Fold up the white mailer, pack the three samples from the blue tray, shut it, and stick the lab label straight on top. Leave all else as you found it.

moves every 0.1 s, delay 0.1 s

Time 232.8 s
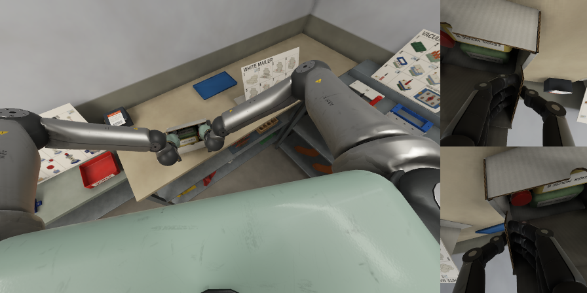C562 R480659367479562576402491480000t500486644i523499643m500501644r477504645e557565335 L434659350473562574409509459003t500516643i523499645m500495645r477492645e387566295 E489562

Lt500512501i500483501m500484501r500485501
Lt500514501i500484501m500483502r500479501
Lt500514501i500480502m500483502r500478501
Rm500489494 Lt500514501i500481501m500485501r500477499
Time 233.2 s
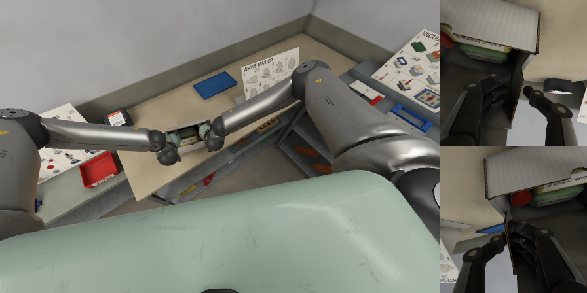C562 R481659367479562576402491480000t500486644i523499643m500501644r477504645e558565335 L433659350473562574409509459034t500530644i523481646m500478646r477472646e387566295 E489562

Lt500514500i500482500m500486500r500478498
Lt500513500i500485500m500487500r500479498
Lt500513500i500487500m500488500r500481498
Lt500513500i500488500m500488500r500482498
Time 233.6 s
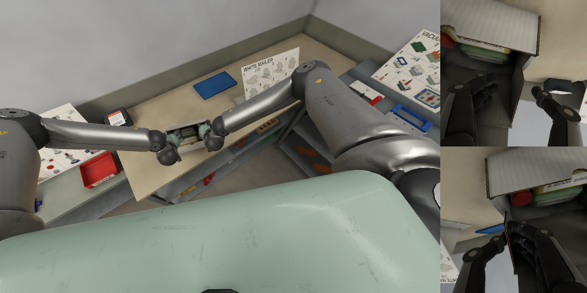C562 R480659367479562576402491480000t500486644i523498643m500501644r477505645e558565335 L434659350473562574409509459062t500543645i523463646m500463647r477452645e387566295 E489562

Lt500513500i500488500m500488500r500484498
Lt500513500i500488500m500488500r500485498
Rt500514495i500490494r500495499 Lt500514500i500488500m500488500r500486499
Lt500511500i500488500m500488500r500487499
